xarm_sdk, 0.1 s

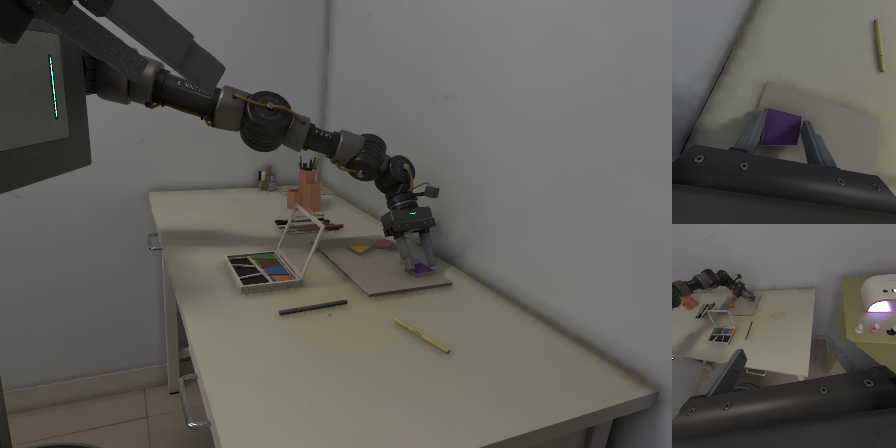R 502 -363 417, 57 60 -56, 73 -69 -1, 110. L 784 291 33, 33 -49 -81, -82 -57 0, 50. Camera 652 -715 420, -5 95 -30, 100 7 6
right.set_servo_cartesian([501.9, -362.8, 416.5, -179.3, -55.8, 45.9])
right.set_gripper_position(850)
left.set_servo_cartesian([784.4, 290.8, 32.8, 179.9, -36.0, -55.5])
left.set_gripper_position(388)

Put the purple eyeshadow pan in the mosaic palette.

right.set_servo_cartesian([501.8, -362.4, 416.7, -179.3, -55.8, 45.8])
left.set_servo_cartesian([784.4, 290.6, 35.6, 179.9, -36.0, -55.5])
left.set_gripper_position(352)
